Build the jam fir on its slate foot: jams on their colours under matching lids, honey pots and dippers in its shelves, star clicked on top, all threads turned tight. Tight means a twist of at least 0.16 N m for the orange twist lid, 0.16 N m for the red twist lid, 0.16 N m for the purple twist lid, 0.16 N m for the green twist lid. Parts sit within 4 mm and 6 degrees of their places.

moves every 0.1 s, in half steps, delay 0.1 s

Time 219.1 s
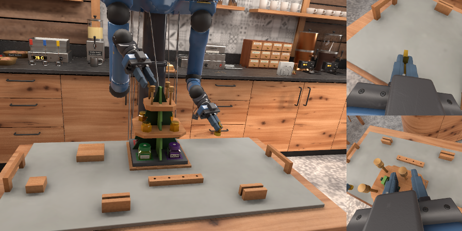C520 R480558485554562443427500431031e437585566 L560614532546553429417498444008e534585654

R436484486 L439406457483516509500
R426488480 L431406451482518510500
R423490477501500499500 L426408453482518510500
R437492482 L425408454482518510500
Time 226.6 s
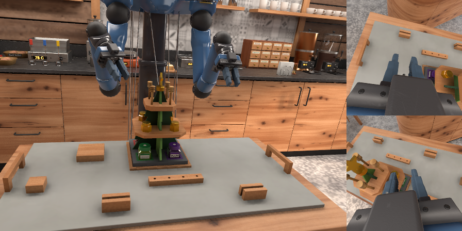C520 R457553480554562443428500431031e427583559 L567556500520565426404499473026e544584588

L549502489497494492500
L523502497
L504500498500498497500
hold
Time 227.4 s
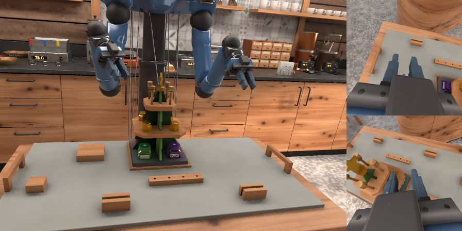C520 R457553480554562443428500431031e427583559 L577557498526562426405504470026e545583588

hold
hold
hold
hold
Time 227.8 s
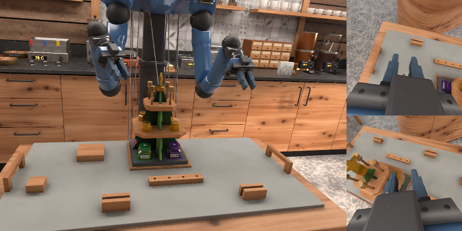C520 R457553480554562443428500431031e427583559 L577557498526562426405504470026e545583588

hold
hold
hold
hold
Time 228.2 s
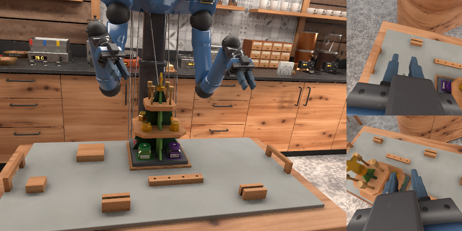C520 R457553480554562443428500431031e427583559 L577557498526562426405504470026e545583588

done
